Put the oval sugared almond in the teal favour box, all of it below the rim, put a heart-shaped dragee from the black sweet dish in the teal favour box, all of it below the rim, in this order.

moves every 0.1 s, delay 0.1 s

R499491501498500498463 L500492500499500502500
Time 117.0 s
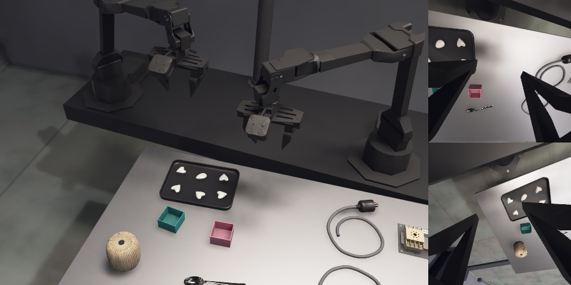C542 R477659480499600501593501464066 L532675448501600501593499464066

R501495497498503498500
R505500492498507497500
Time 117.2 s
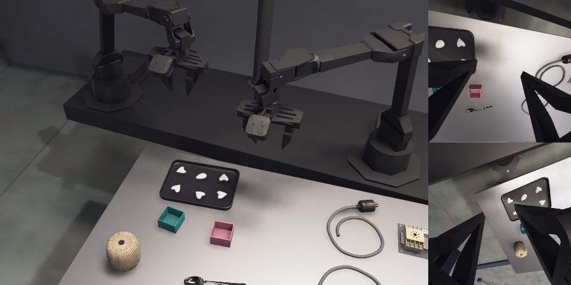C542 R477659480499600501593501463029 L532675448501600500593499464066

R509510484499513496500
R514521476500517496500
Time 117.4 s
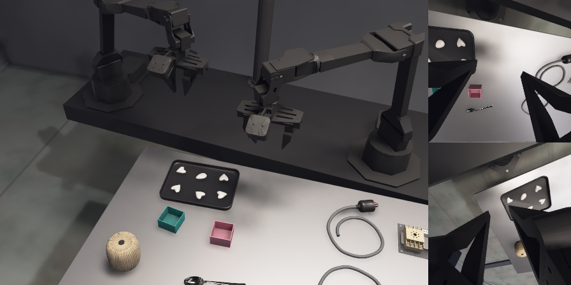C542 R478660479500600501591500458029 L532675448501600500593499464066

R518531469500520495500
R522539465500521495500
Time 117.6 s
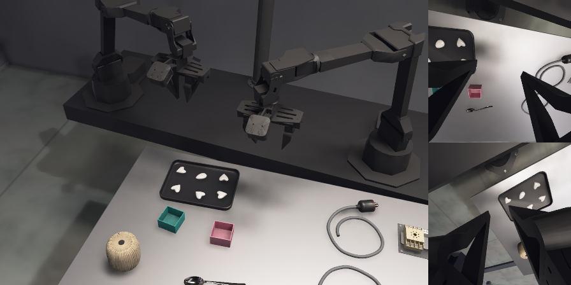C542 R480665475502600502586499449029 L532675448501600500593499464066

R524544462500521495500
R524547462500522496500
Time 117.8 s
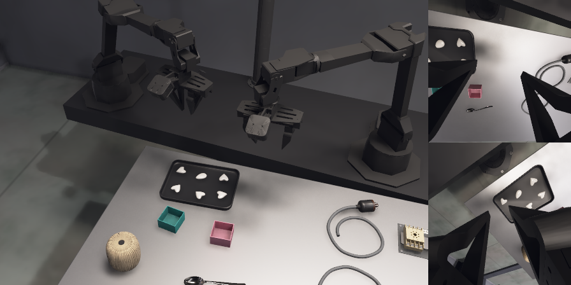C542 R483673470504600502580498439029 L532675448501600500593499464066

R521551465501522496500
R518555468501522496500
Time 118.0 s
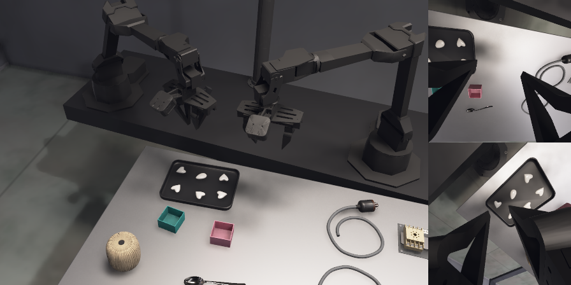C542 R487681465505600503572498430029 L532675448501600500593499464066

R514558474502521496500
R511557480502520497500
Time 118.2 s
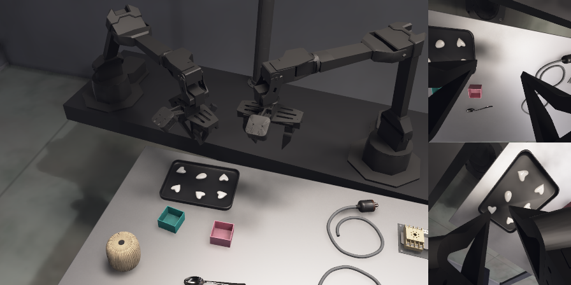C542 R489691460507600503563498422029 L532675448501600500593499464066

R507549487501516498500
R504538493501511499500
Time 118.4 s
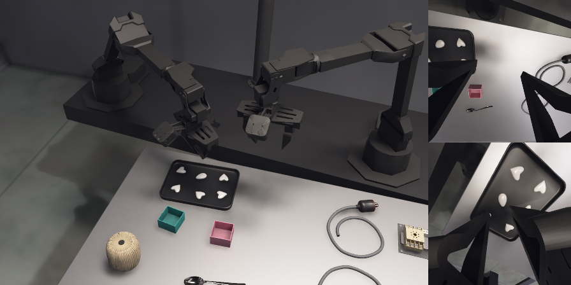C542 R490700458508600504555499416029 L532675448501600500593499464066

R502524496
R501511498
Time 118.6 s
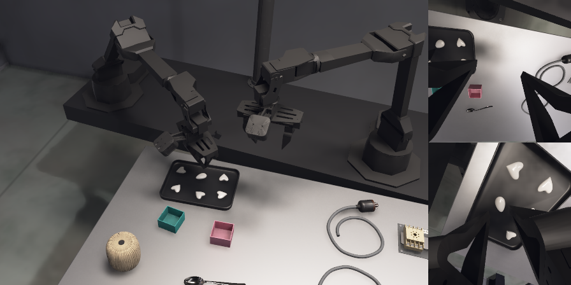C542 R491705457508600504551499414029 L532675448501600500593499464066

R500503498499501499500
R500499499
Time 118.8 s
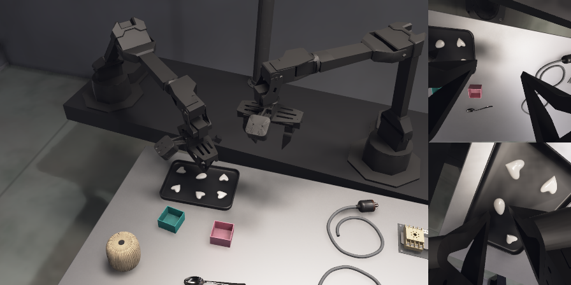C542 R491707457508600504551499414029 L532675448501600500593499463066

hold
hold
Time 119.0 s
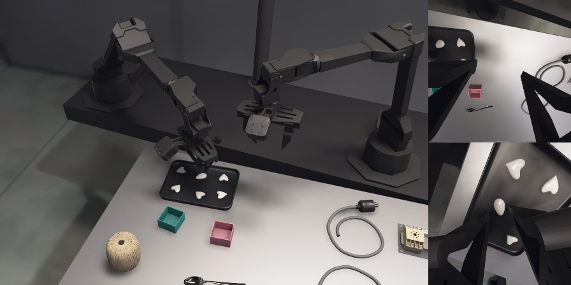C542 R491707457508600504551499414029 L532675448501600500593499463066

R500496499
R500500499
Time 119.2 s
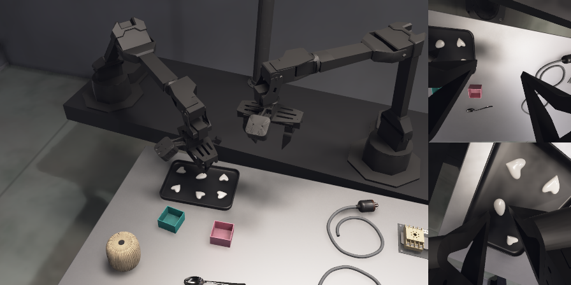C542 R491707457508600504551499414029 L532675448501600500593499463066

R500506499
R500512499
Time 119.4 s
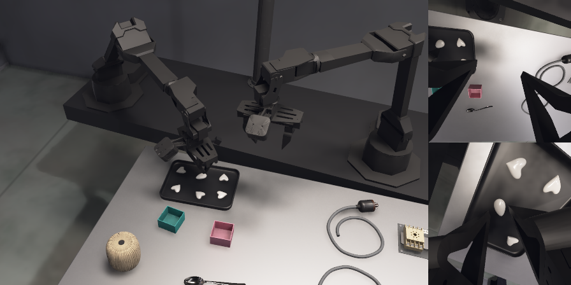C542 R491708457508600504551499414029 L532675448501600500593499463066

R500516499499500498500
R500514499
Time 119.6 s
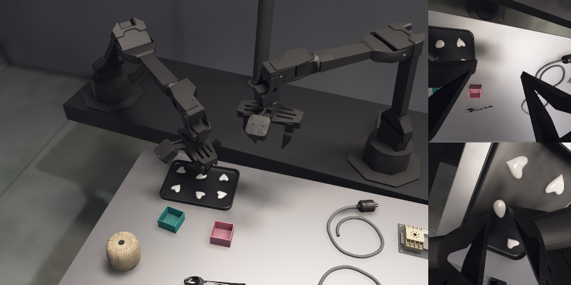C542 R491710457508600504551499414029 L532675448501600500593499463066

R500508499
R500503499
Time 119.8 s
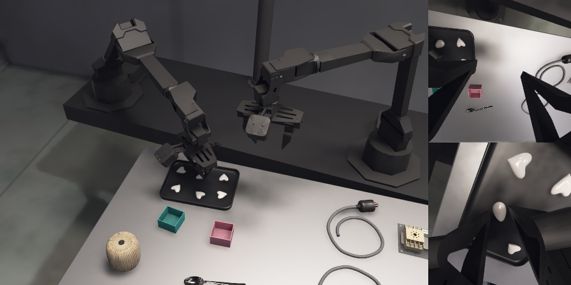C542 R491714458509599504551499414029 L532675448501600500593499463066

hold
hold
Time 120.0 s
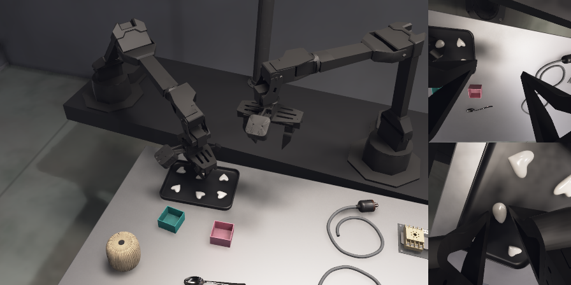C542 R491714458509599504551499414029 L532675448501600500593499463066

R500497499499500499489
hold
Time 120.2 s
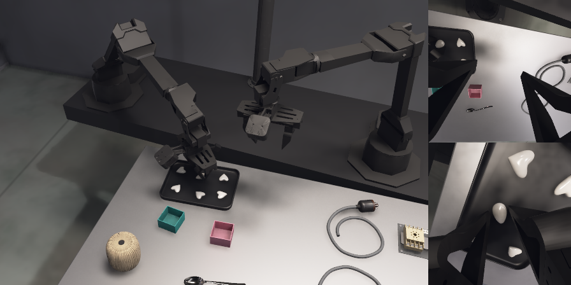C542 R491714458509599504551499414019 L532675448501600500593499463066

hold
R500495498499500499497
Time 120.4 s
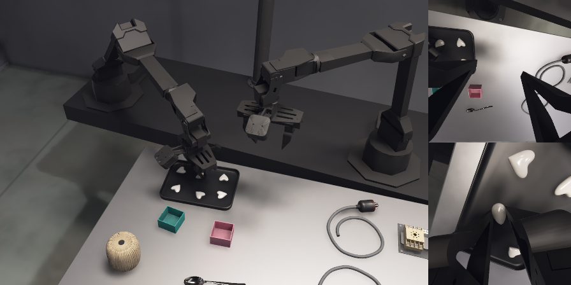C542 R491714458510599504551498414020 L532675448501600500593499463066

R500495499
hold
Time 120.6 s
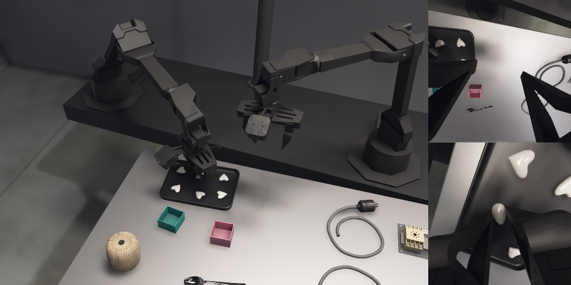C542 R491714458510599504551498414019 L532675448501600500593499463066

R500495499499500499496
R500495499499500499509
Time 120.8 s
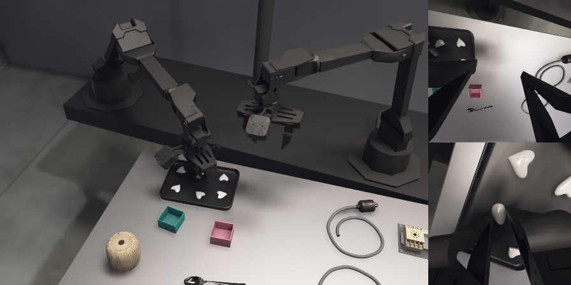C542 R491715458510599504551498414019 L532675448501600500593499463066

hold
hold
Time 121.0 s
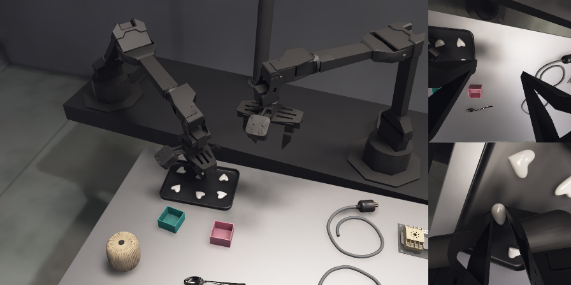C542 R491715458510599504551498414019 L532675448501600500593499463066

hold
hold
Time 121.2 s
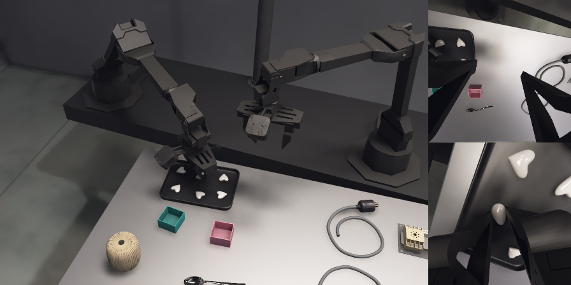C542 R491715458510599504551498414019 L532675448501600500593499463066

R501476495496501498500
R501459491494501497500
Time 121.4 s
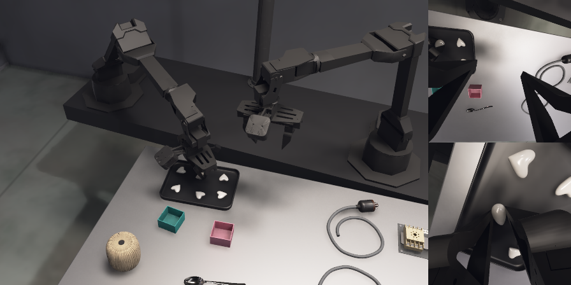C542 R491715458510599504551498414019 L532675448501600500593499463066

R500444487491502496500
R499432481489504494500
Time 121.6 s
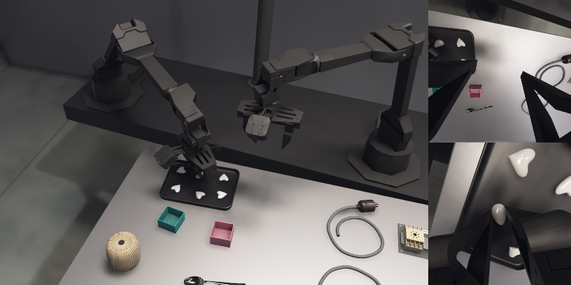C542 R490714457509600504550499414019 L532675448501600500593499463066

R492429468485507493500
R484433456483511492500
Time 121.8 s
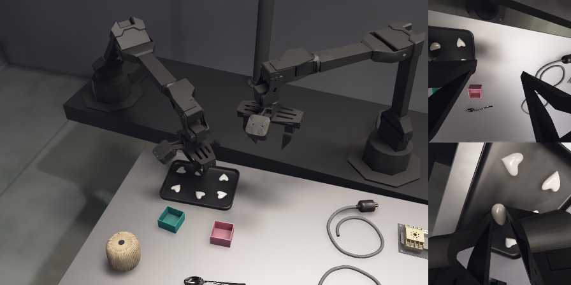C542 R490708455510599500549495413019 L532675448501600500593499463066

R476443442481513492500
R472452433480515491500
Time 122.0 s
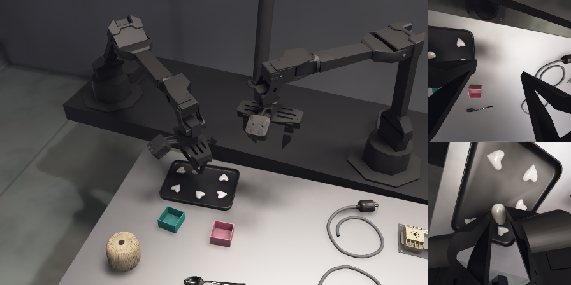C542 R487701447513599492542487410019 L532675448501600500593499463066

R468463427479515492500
R466480426481515493500
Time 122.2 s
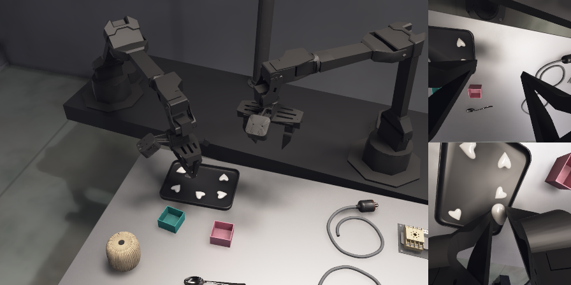C542 R482695437516597480534476409019 L532675448501600500593499463066

R468499430483514494500
R473509438485513494500
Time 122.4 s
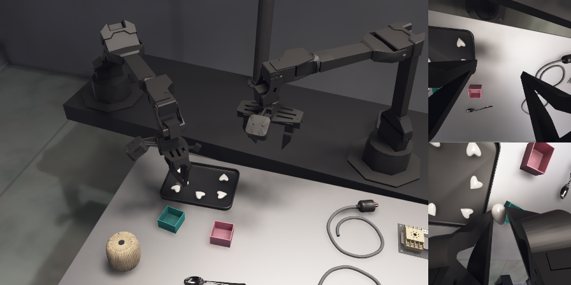C542 R477695426517594472527468409019 L532675448501600500593499463066

R481516455
R489518473
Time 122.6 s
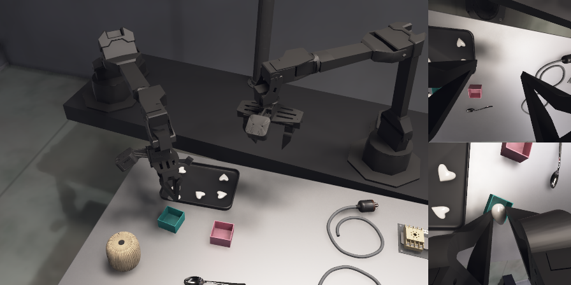C542 R474698420517593466521463410019 L532675448501600500593499463066

R495513486495503499500
R498505493
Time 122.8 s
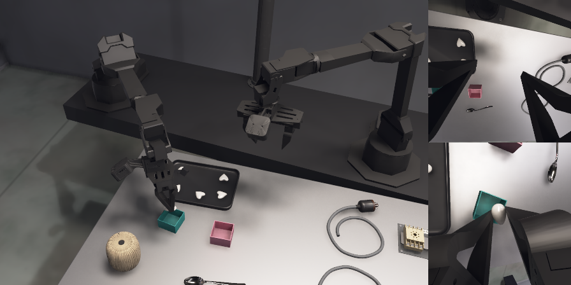C542 R472702416517591463519460410019 L532675448501600500593499463066

hold
hold
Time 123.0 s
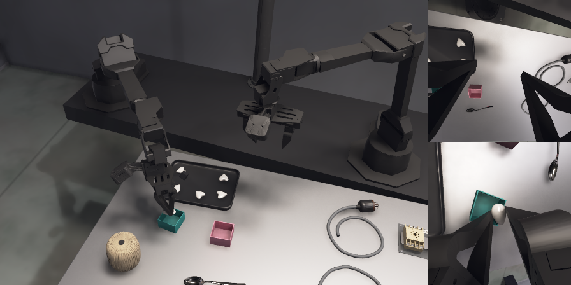C542 R472704415517591462518459410019 L532675448501600500593499463066

R501495498499500499500
hold
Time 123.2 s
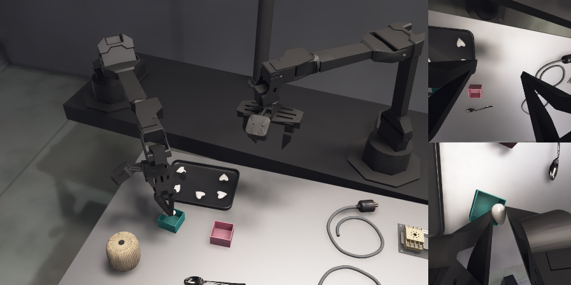C542 R472704415517591462518459410019 L532675448501600500593499463066

hold
R501498498
